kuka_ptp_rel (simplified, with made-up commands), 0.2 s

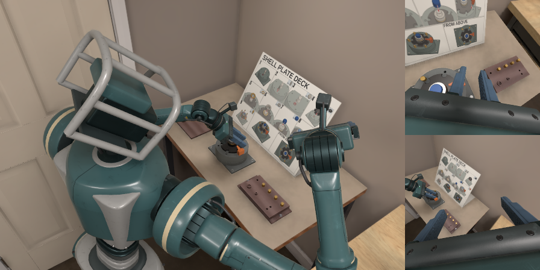R joints 32 82 35 123 -80 92 -4, 350 -359 505, 83 25 -49, 47 -80 38, 110. L joints 53 21 -58 98 -130 61 9, 535 -43 147, 44 -60 -67, -80 -60 0, 27. Torso joints 447. Base. Camera -273 -513 1037, 57 46 -68, 63 -78 -1

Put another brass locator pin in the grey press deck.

L: PTP_REL {A1 -2.33, A2 -4.12, A3 -2.59, A4 -0.49, A5 -5.56, A6 -2.03, A7 2.52}
